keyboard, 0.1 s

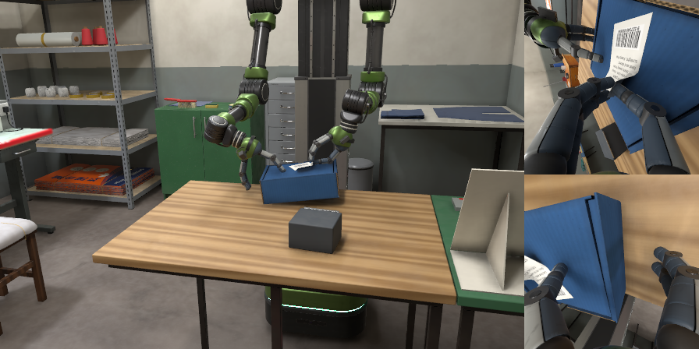R -6 474 1489, 44 90 -8, -88 44 15, 121, tips 0 -73 144, 12 66 146, -12 66 147. L 167 407 1476, -80 58 -15, 57 82 10, 0, tips 0 10 147, 12 -5 145, -12 -7 148. Base. Camera 1344, -1 30 96, 100 2 0

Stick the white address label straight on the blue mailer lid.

R> x14 L> r1
